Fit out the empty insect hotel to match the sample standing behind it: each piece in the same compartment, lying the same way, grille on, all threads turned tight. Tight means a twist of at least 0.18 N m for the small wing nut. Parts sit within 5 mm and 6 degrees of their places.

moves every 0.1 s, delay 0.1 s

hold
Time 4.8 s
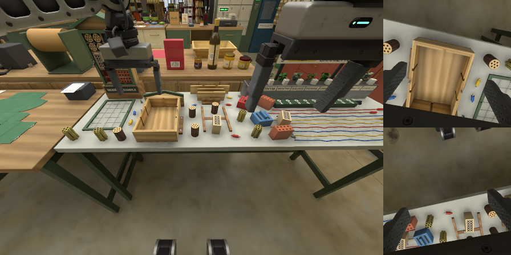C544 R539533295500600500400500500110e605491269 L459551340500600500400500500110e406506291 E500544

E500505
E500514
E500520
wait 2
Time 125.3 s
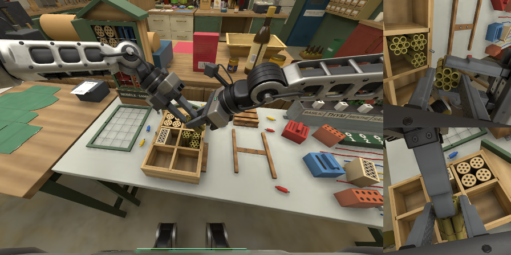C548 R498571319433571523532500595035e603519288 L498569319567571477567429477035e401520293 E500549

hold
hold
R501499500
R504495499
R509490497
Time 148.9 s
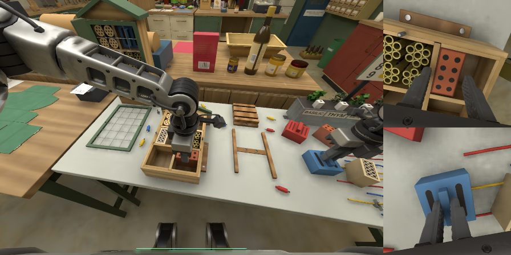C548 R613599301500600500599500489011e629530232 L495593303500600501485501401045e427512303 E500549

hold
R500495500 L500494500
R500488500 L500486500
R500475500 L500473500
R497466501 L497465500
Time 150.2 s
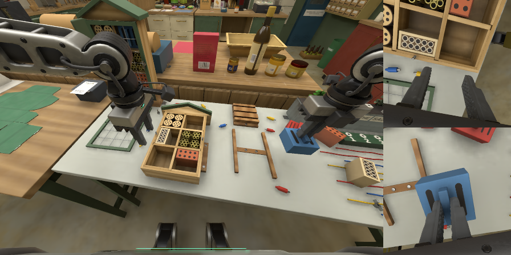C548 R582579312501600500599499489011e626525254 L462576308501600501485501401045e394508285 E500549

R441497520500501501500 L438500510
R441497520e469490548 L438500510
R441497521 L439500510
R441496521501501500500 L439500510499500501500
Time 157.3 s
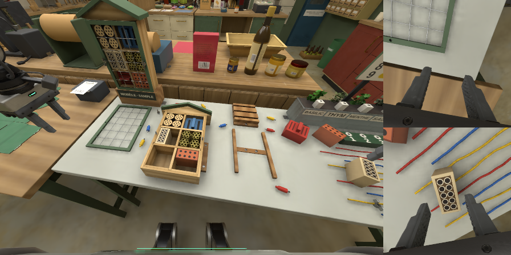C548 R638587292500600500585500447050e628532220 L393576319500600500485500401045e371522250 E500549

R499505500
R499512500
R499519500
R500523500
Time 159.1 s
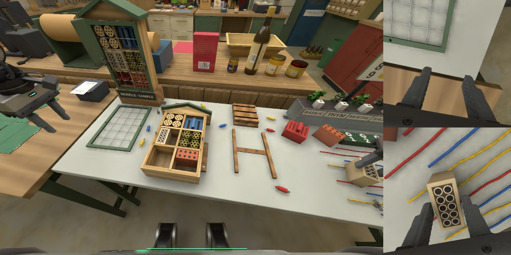C548 R638598291500600500585500447040e628532221 L393576319500600500485500401045e371522250 E500549

R500500500500500500497
hold
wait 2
R500495500
R500487500
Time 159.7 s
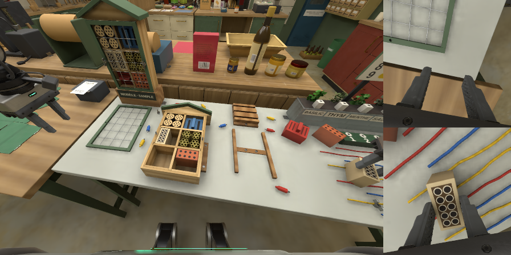C548 R638598291500600500585500447036e628532221 L393576319500600500485500401045e371522250 E500549

R499476500
R496467501
R484464503500499500500
R470468506499498500500
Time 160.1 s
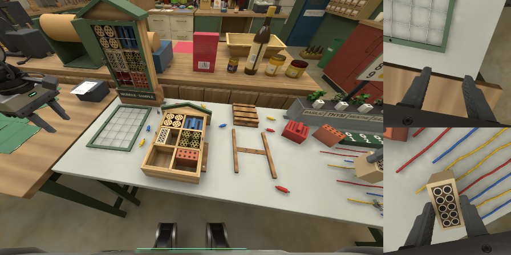C548 R636586292500600501585500447036e628532220 L393576319500600500485500401045e371522250 E500549

R455479509499497500500
R444490511500496500500
R439495512500496500500
R438497512500496501500
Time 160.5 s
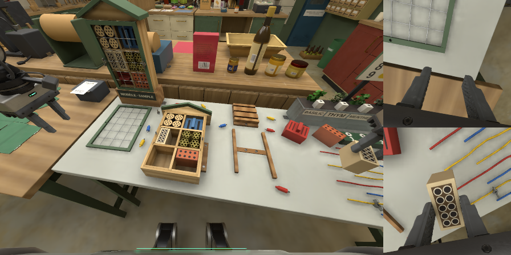C548 R616578296501600500588499452036e628531224 L393576319500600500485500401045e371522250 E500549

R439498512500495501500
R439498512500495501500
R438498512500495501500
R438499512500495500500e491488551 Le500500499
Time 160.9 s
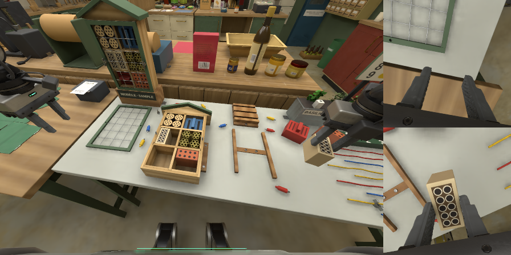C548 R589577301500600500591500458036e629528238 L393576319500600500485500401045e371522250 E500549

R438498512500495500500e486485555
R439497512500495500500e481486556
R439498512500495501500e473488557
R439498512500495501500e468488555
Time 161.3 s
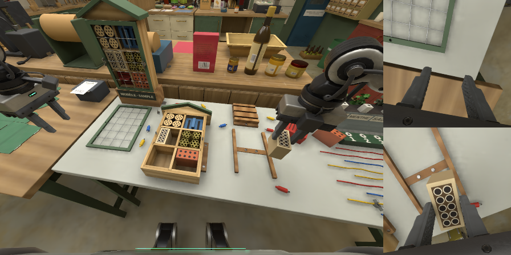C548 R562577306501600500594499465036e623523262 L393576319500600500485500401045e371522250 E500549

R439498512500496501500e461489553
R438498512500495501500
R438498512500495501500
R439497512500495500500
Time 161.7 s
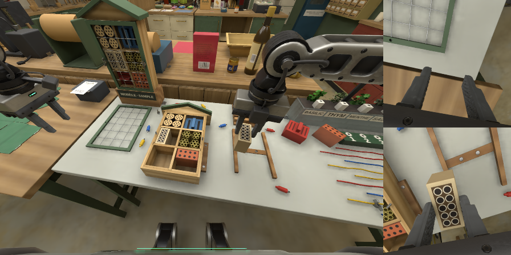C548 R536576311500600500596499472036e606518285 L393576319500600500485500401045e371522250 E500549

R439497512500495500500
R439498512500496501500
R439498513501496501500
R440497513501496501500e441497517
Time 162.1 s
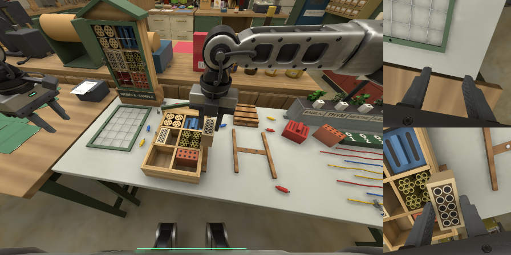C548 R509575316501600499598499478036e582517301 L393576319500600500485500401045e371522250 E500549

R444497511501496501500e445497511
R451499510501497501500e451499506
R463504509501498501500
R476509507500498500500
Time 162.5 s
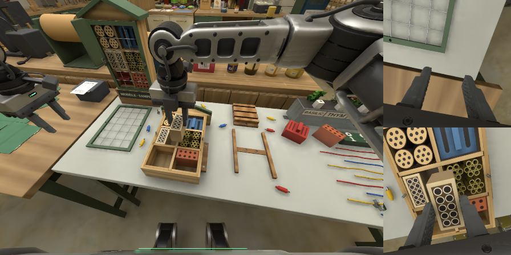C548 R486574320500600500599500483036e559516306 L393576319500600500485500401045e371522250 E500549

R488511504
R496511502
R500507501
hold
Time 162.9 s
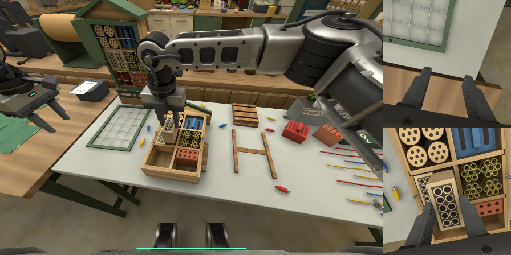C548 R481579321501600499599499485036e551519306 L393576319500600500485500401045e371522250 E500549

hold
hold
R500501501501500501500
R501502501
R501503501501501500500
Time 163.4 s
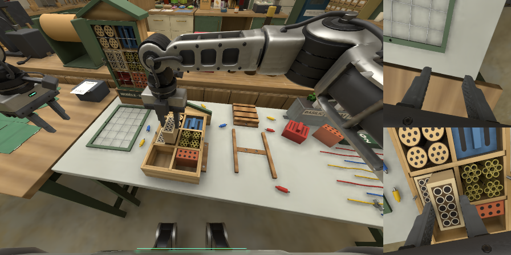C548 R481579321500600500599500485036e552519307 L393576319500600500485500401045e371522250 E500549

R500504501
R500506500
R500506500
R500506500
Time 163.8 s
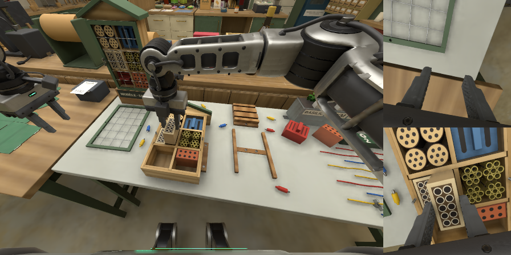C548 R481581322500600501599500484036e552520307 L393576319500600500485500401045e371522250 E500549

R500504500
hold
hold
hold
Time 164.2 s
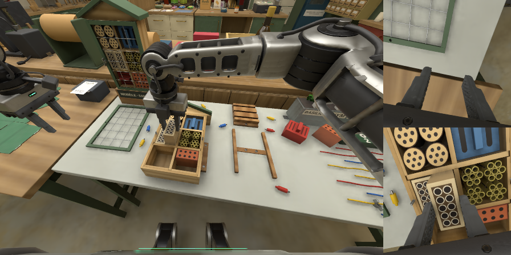C548 R481583321500600501599500484036e552521307 L393576319500600500485500401045e371522250 E500549

hold
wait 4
R500507501
R501515501
R501520501
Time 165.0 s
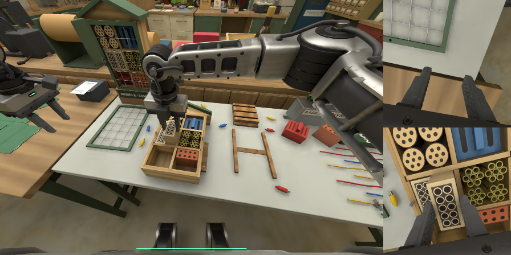C548 R481585322500600501599500484036e552521307 L393576319500600500485500401045e371522250 E500549

R500520501
R500516500
R500511500
hold
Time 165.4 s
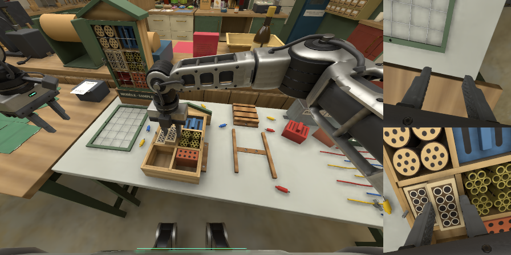C548 R482592322500600501599500484036e552525307 L393576319500600500485500401045e371522250 E500549

R500501501500500500509
hold
hold
hold
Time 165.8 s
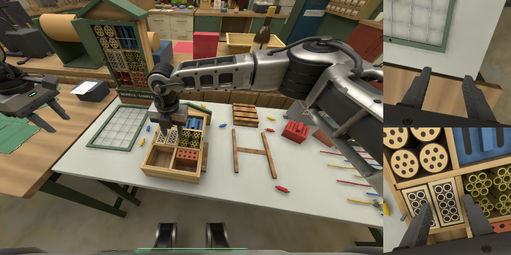C548 R482593322500600501599500484045e551526307 L393576319500600500485500401045e371522250 E500549

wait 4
R499501499
hold
R500500499
hold
hold
R500494500
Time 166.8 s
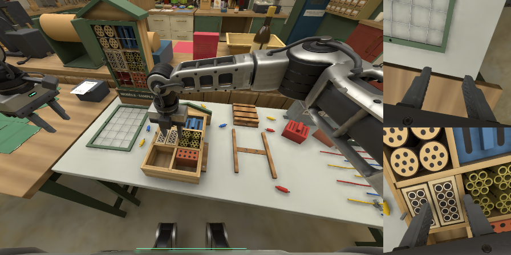C548 R481593321500600501599500484045e551526307 L393576319500600500485500401045e371522250 E500549

R503487500
R515481501500502500500
R530480502500505500540
R546487503500507500540
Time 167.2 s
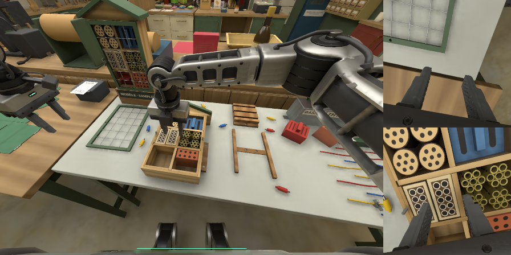C548 R484588321500600501599500483045e554523307 L393576319500600500485500401045e371522250 E500549

R558496503499509500532
R563500503499510500500
R563500503500510500500
R563500503500510499500
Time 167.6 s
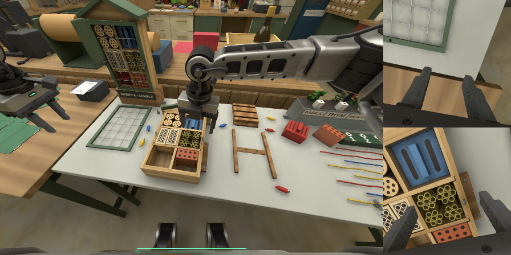C548 R507585323499600501596501470089e576521303 L393576319500600500485500401045e371522250 E500549

R563500503499511499500
R563500503499511500500
R563500503500511500500e543499467
R563500503500512499500
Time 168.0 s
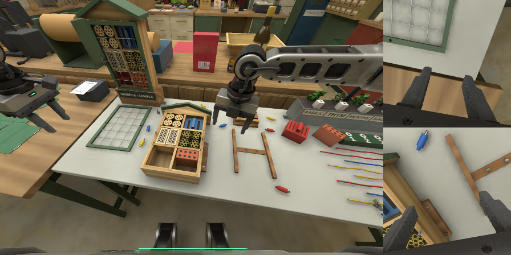C548 R534584324499600501590501456089e599522292 L393576319500600500485500401045e371522250 E500549

R563500503499512499500
R563501503499512500500
R562500504500512500500
R563500504500512499500
